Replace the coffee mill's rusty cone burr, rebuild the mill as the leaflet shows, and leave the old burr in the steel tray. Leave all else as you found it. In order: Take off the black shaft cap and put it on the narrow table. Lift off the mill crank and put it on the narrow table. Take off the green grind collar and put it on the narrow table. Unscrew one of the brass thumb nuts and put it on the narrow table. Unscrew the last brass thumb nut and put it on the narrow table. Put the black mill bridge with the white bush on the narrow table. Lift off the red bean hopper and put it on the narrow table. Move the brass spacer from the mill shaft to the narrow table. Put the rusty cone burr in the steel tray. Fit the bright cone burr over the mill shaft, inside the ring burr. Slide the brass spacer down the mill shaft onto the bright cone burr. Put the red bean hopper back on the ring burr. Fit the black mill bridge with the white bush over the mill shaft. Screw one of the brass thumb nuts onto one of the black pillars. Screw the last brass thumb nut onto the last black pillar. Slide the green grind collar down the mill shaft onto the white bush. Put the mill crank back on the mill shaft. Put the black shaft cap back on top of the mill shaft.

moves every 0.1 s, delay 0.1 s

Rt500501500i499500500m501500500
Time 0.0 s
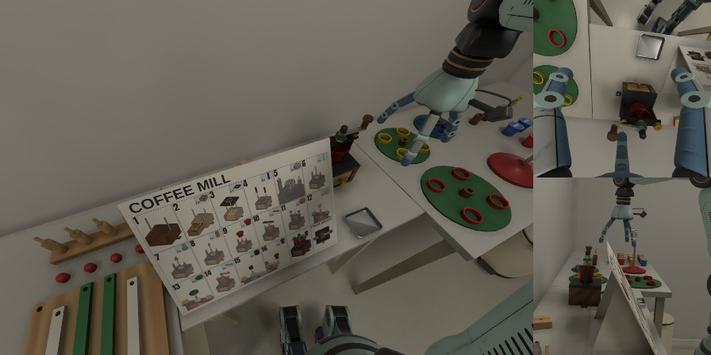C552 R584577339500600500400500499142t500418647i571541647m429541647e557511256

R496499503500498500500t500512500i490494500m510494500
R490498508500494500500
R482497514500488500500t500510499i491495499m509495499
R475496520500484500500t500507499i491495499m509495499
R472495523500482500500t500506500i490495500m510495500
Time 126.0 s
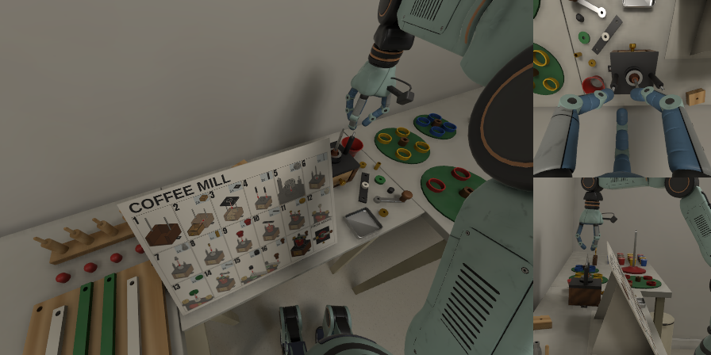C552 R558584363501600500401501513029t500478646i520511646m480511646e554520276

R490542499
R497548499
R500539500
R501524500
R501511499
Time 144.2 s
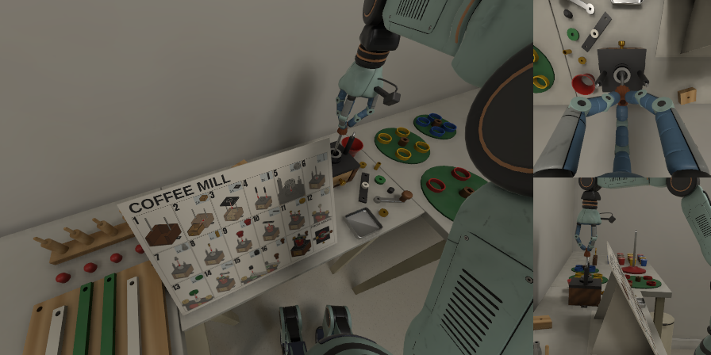C552 R554583362500600500401500512010t500488646i512507646m488507646e553519275

R500498500t501508496
R500498500t501508496
R500498500t501508496
R500498500t501508496
R500498500t501508496
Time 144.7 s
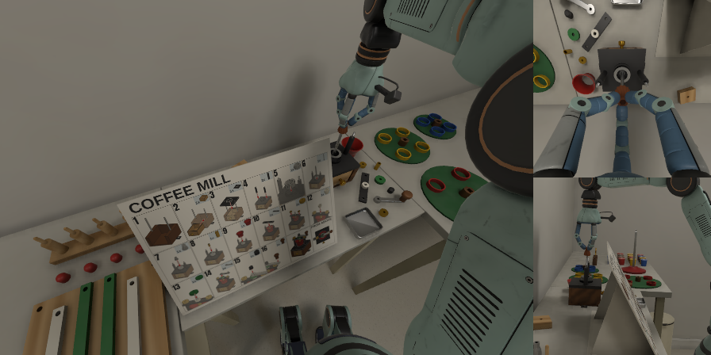C552 R554582362500600500401500512010t500488646i512507646m488507646e553519275

R500498500t501508496
Rt501508496
R500499500t501508496
R500498500t501508496
R500498500t501508496
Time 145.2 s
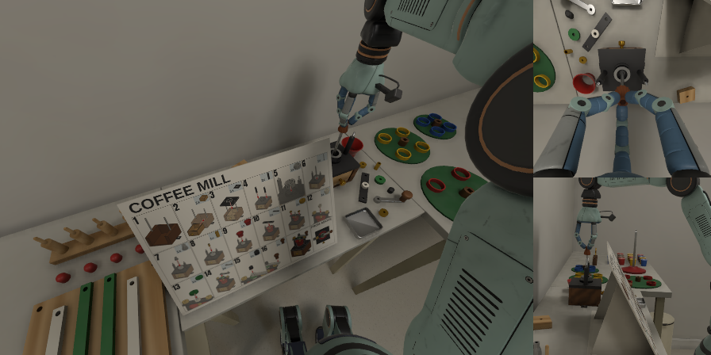C552 R554582362500600500401500512010t500488646i512507646m488507646e553519275

R500498500t501508496
Rt501508496
R500499500t501508496
Rt501508496
Rt501508496
Rt501508496
R500499500t501508496
R500497500t501508496
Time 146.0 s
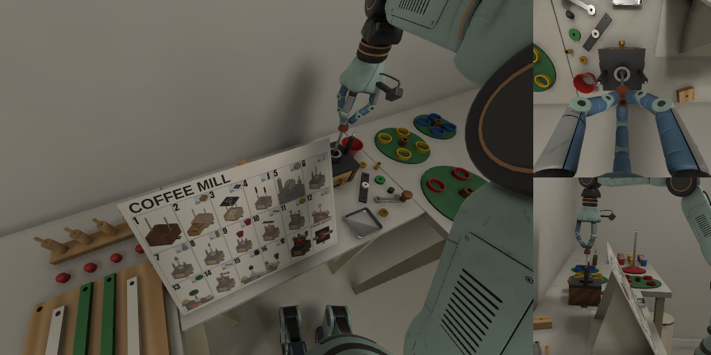C552 R554581362500600500401500512010t500488646i512507646m488507646e553519275

R501494499t501508496
R503489492t501508496
R505487483t501508496
R509498471t501508496
R513512461t501508496
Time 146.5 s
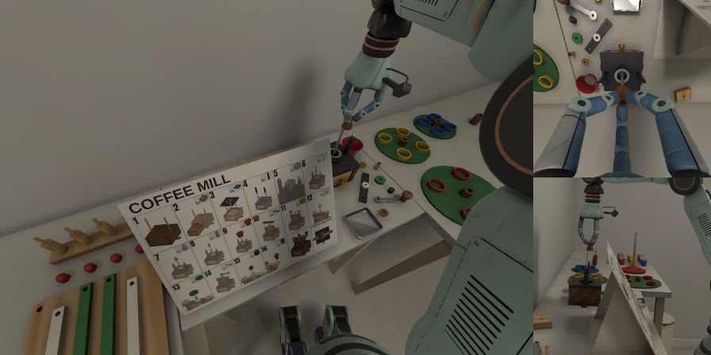C552 R556577357500600501401500512010t500488646i512507646m488507646e554515268

R514522457t501508496
R514527458t501508496
R513531460t501508496
R512534462t501508496
R511536464t501508496
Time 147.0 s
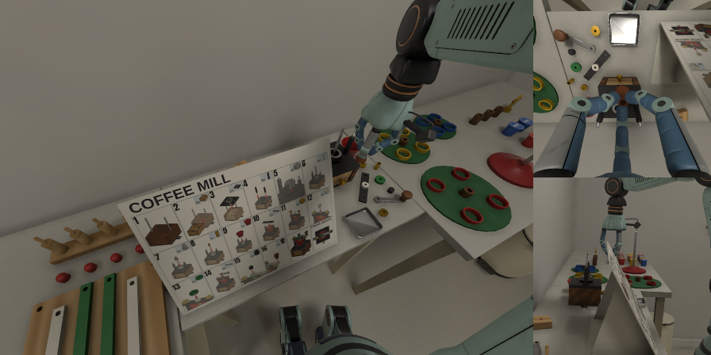C552 R564593333500600501401500512010t500488646i512507646m488507646e553509249

R511538466t501508496
R510540469t501508496
R509541472t501508496
R507539478t501508496
R504535486t501508496
